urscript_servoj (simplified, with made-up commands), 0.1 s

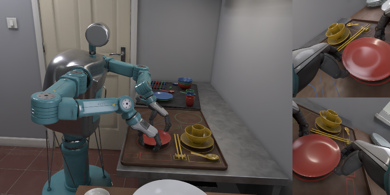R joints 100 96 -92 131 59 -56 71, 468 -382 27, 4 24 -97, 93 -36 -5, 44, tips 16 18 125, 21 77 125, 4 76 125. L joints 100 -17 -90 73 50 -72 91, 511 -235 26, -8 -25 -96, -99 16 4, 43, tips 16 -18 124, 21 -75 125, 4 -76 125. Torso joints 155. Base. Camera 469 -1244 553, -2 94 -34, 100 4 3
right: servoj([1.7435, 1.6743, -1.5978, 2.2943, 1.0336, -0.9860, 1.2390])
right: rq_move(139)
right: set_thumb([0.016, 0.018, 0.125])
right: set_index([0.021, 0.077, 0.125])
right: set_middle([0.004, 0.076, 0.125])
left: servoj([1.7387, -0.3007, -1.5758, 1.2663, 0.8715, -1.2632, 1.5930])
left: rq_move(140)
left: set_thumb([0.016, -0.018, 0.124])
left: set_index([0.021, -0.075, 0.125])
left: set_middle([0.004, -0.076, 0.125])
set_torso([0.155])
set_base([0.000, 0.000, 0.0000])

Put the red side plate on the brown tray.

right: servoj([1.7435, 1.6760, -1.5957, 2.2997, 1.0352, -0.9833, 1.2419])
right: rq_move(146)
right: set_thumb([0.024, 0.019, 0.125])
right: set_index([0.022, 0.075, 0.125])
right: set_middle([0.004, 0.078, 0.125])
left: servoj([1.7370, -0.3011, -1.5752, 1.2717, 0.8691, -1.2632, 1.6021])
left: rq_move(136)
left: set_thumb([0.026, -0.016, 0.124])
left: set_index([0.021, -0.077, 0.125])
left: set_middle([0.004, -0.078, 0.125])
